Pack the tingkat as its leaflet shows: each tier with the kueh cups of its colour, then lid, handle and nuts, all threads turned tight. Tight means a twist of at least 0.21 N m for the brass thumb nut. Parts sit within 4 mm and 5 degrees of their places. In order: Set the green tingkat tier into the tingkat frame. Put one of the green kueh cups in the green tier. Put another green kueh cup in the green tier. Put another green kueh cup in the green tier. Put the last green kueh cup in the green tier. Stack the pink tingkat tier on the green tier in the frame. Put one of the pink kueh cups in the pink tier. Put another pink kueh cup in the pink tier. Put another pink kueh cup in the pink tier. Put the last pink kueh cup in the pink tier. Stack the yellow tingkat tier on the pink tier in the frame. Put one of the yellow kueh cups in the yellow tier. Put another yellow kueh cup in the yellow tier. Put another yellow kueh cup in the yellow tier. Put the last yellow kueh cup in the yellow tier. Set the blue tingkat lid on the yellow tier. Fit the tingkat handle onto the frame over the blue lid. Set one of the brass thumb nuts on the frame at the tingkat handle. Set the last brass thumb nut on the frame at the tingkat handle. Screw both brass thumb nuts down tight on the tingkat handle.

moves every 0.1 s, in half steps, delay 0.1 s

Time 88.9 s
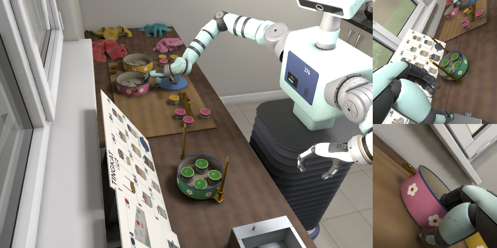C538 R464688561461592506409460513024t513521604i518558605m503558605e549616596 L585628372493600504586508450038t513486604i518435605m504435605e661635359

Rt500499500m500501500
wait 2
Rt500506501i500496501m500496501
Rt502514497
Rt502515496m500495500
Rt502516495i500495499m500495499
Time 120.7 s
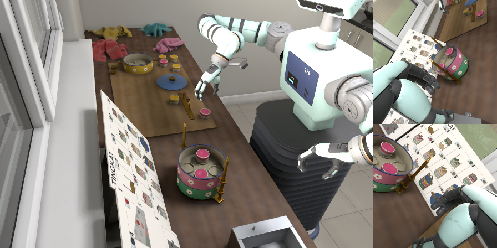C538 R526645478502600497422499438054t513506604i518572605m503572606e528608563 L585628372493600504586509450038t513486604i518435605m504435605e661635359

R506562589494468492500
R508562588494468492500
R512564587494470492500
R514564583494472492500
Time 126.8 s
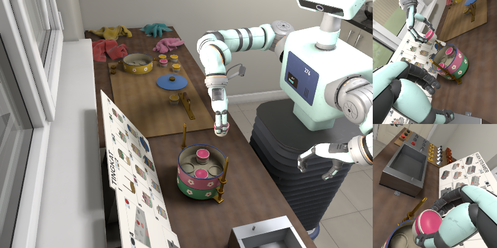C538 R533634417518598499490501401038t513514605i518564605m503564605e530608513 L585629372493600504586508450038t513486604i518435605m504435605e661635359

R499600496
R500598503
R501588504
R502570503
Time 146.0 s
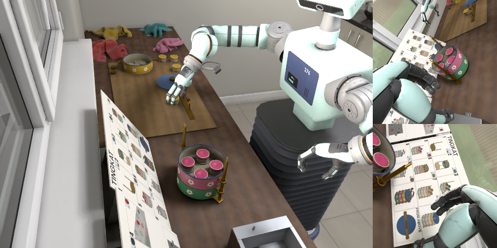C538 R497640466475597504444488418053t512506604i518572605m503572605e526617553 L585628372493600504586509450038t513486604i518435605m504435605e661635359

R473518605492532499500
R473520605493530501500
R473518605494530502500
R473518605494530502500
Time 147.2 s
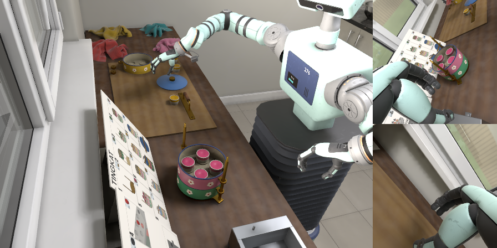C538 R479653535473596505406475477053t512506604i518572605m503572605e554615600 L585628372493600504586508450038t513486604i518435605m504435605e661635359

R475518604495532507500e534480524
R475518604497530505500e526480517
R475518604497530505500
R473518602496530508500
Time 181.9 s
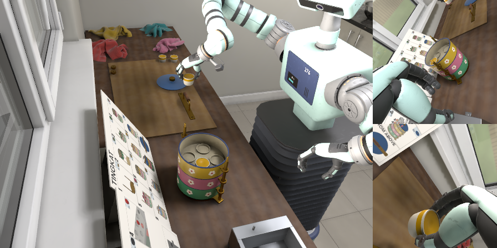C538 R509636494499594534400500497038t513512604i518563605m503563605e532580557 L585628372493600504586508450038t513486604i518435605m504435605e661635359

R527474402
R527476402
R525480402
R523484400498498501500e518504400
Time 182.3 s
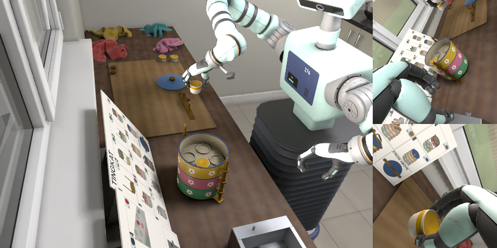C538 R515631471499594534400500497038t513512604i518563605m503563605e533574534 L585629372493600504586508450038t513486604i518435605m504435605e661635359

R521488400e521516400
R518492400
R518496400
R518500400
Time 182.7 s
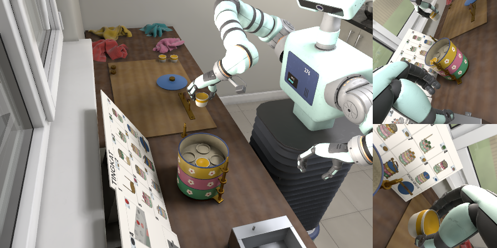C538 R519629448499594535400500496038t513512604i518563605m503563605e539575511 L585629372493600504586508450038t513486604i518435605m504435605e661635359

R516510404498498501500
R512542427
R507572454e513578452
R502584480
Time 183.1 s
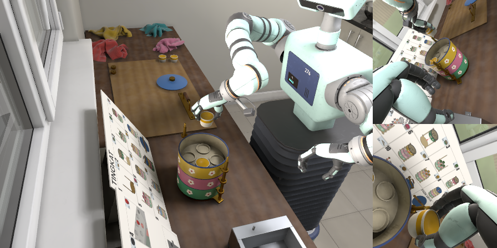C538 R522636429499594535400500496038t513512604i518563605m503563605e548583491 L586629372493600504586508450038t513486604i518435605m504435605e661635359

R500582500
R499562506
R501540504
R502518503
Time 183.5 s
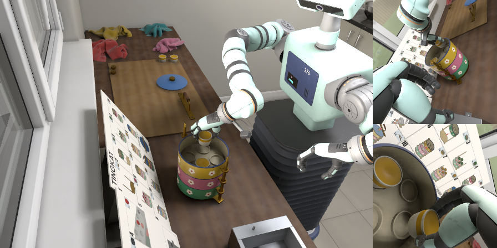C538 R522652427499594534400500496038t513512604i518563605m503563605e547596488 L585628372493600504586508450038t513486604i518435605m504435605e661635359

hold
hold
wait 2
R501496504
R502496506
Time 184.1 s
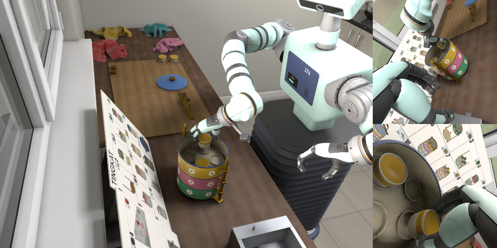C538 R522654427498594534400500496038t513512604i518563605m503563605e547598488 L585629372493600504586508450038t513486604i518435605m504435605e661635359

R502496506
hold
hold
R501506502497500500500
R500518500493500501500
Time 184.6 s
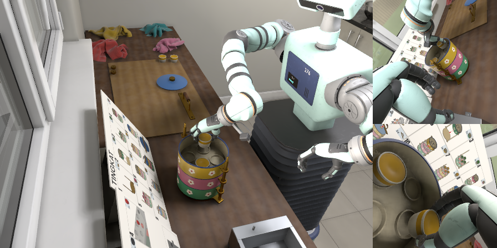C538 R522654428498594534400500496038t513512604i518563605m503563605e546597488 L585629372493600504586508450038t513486604i518435605m504435605e661635359

R500522500494500499500
R500520503
R501510504t500512499m501497500
R502500503
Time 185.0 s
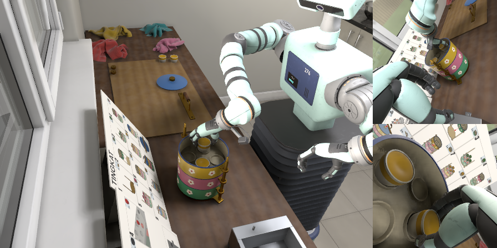C538 R522659427499595531400500496038t513512604i518563605m503563605e546600489 L585629372493600504586508450038t513486604i518435605m504435605e661635359

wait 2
Rt500508499i499494499
Rt500503500i500498500m500499500
Rt500499500i500501500m500501500
R502494503t500499500m500502500
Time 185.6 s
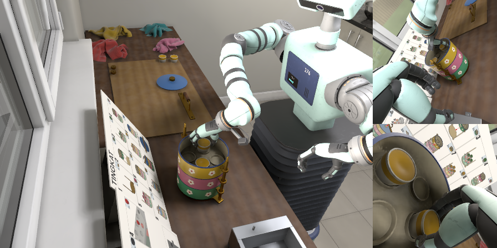C538 R522659427499595531400500496039t512512605i518564605m504564606e546601489 L585629372493600504586508450038t513486604i518435605m504435605e661635359

R502478503t500498500i500502500m500502500
R501458504t500498500i500502500m500503500
R501434504t500495500i500506500m500506500
R502418509i500506500m500506500
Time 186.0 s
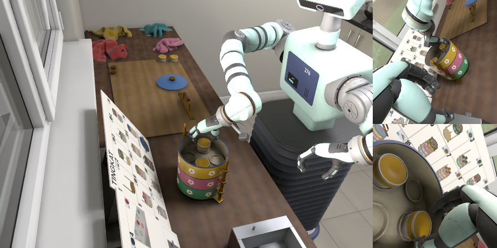C538 R522653427499595531400500496044t512510605i518566605m504567606e545598489 L585629372493600504586508450038t513486604i518435605m504435605e661635359

R497418535498504501500i500505500
R492430565497508500500
R486458590499510498500
R484486606500510500500e459470583
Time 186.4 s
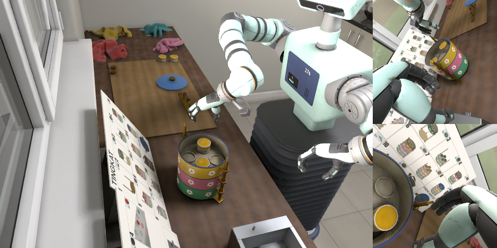C538 R520638436500596529400500499053t512506605i518572605m503572606e543585497 L585629372493600504586509450038t513486604i518435605m504435605e661635359

R484500612500512500500e461480589
R484504612499514498500t500501500e469480590
R485508611499514498500e475486588
R484508609500512500500e481490589
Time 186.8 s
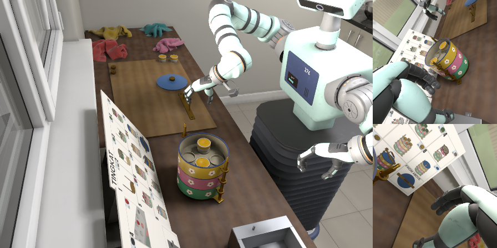C538 R517638460502596527400500508053t512506605i518572605m503572606e535579517 L585629372493600504586508450038t513486604i518435605m504435605e661635359

R482510610500512500500e484496594
R482512610499514498500e489504590
R482514610499514498500e494508593
R481516609500512500500e500512597
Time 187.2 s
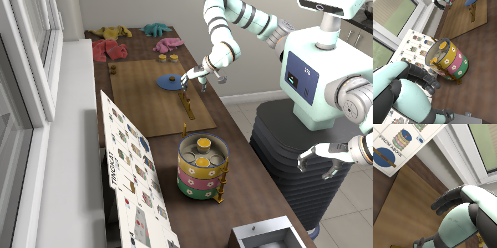C538 R513641484505597526401500517053t512507605i518572605m503572606e531577538 L585629372493600504586508450038t513486604i518435605m504435605e661635359

R481518609500512500500e506516595
R481518609500512500500e512520600
R482516610500512500500
R484516609500512500500
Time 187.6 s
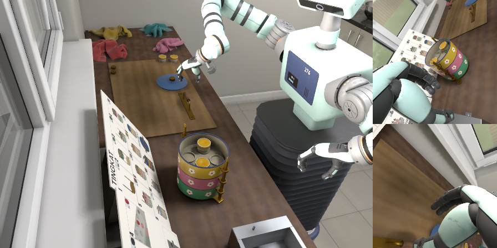C538 R509645507506597524403500526053t512507605i518572605m503572606e533581560 L585629372493600504586509450038t513486604i518435605m504435605e661635359

R483514608500512500500
R483516608498512501500
R483516608498512501500
R483516608498512501500
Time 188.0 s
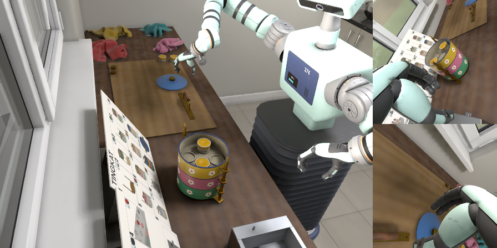C538 R505649531508597522406500534053t512507605i518572605m503572606e541585581 L585628372493600504586508450038t513486604i518435605m504435605e661635359

R484514606498512501500
R484514606500512500500
R484516606500512500500
R487516607498512501500
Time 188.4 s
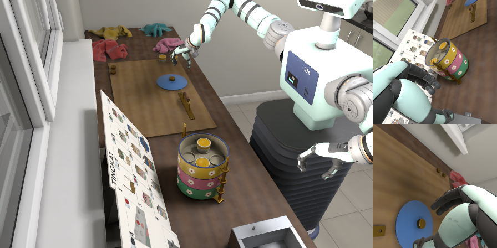C538 R501653555510597520410501543053t512507605i518572605m503572606e554589597 L585628372493600504586508450038t513486604i518435605m504435605e661635359

R487514607500512503500
R487514607500512503500
R487516607498512501500
R487516607498510501500
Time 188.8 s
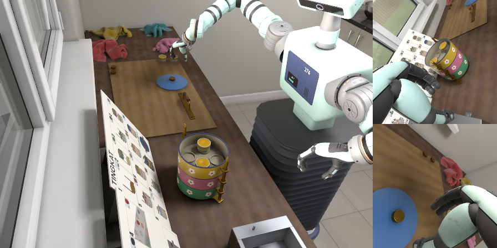C538 R498657578511598518414501551053t512507605i518572605m503572606e567590605 L585628372493600504586508450038t513486604i518435605m504435605e661635359

R489514605500510503500
R489514605500512503500
R489514605498512501500
R489514605498512501500
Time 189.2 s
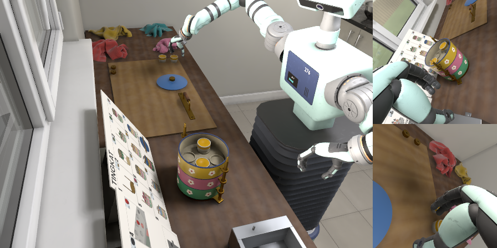C538 R496661602512598516419501558053t512507605i518572605m503572606e574589608 L585628372493600504586508450038t513486604i518435605m504435605e661635359

R489514605500512503500
R489516605500512503500
R489516605500512503500
R489520600500510503500
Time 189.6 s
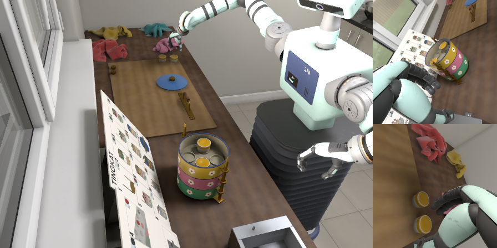C538 R493665626513598513424501565053t512507605i518572605m503572606e574590609 L585628372493600504586508450038t513486604i518435605m504435605e661635359

R491536583500508503500
R493550559500506503500
R495548529e466522489
R501538507500502500500
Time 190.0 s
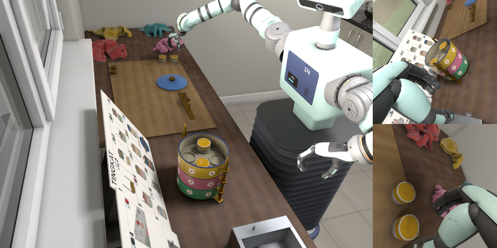C538 R491674643512599512428501569053t512507605i518572605m503572606e569595608 L585628372493600504586508450038t513486604i518435605m504435605e661635359

R502518499
R503504498
hold
hold
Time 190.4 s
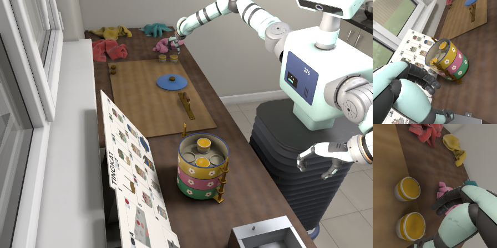C538 R491678643512599512428501570053t512507605i518572605m503572606e566597607 L585628372493600504586508450038t513486604i518435605m504435605e661635359

hold
hold
R500498497
R501498494
hold
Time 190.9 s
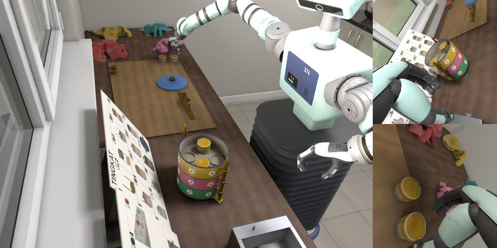C538 R491678642512599512428501570053t512507605i518572605m503572606e566597606 L585628372493600504586508450038t513486604i518435605m504435605e661635359

hold
hold
R501514502
R501532504501500502500
